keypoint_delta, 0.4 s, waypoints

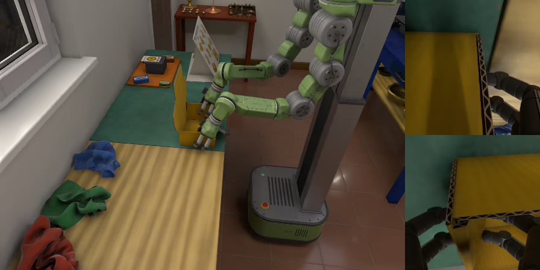R 15 847 1244, -43 90 -4, -8 -9 -99, 29, tips 18 -22 129, 18 23 130, -18 20 129, -18 -20 129. L -3 868 1025, -45 89 3, -8 -1 -100, 5, tips 19 11 128, 18 -10 128, -18 -10 128, -18 11 128. Base. Camera 877, 1 62 78, 100 -2 0

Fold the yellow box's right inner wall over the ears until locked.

R504505503489493479493496522t500508498i500488496m500491498r500509497 L500502499498499507498499496t500496497i500510495m500510495r500489494
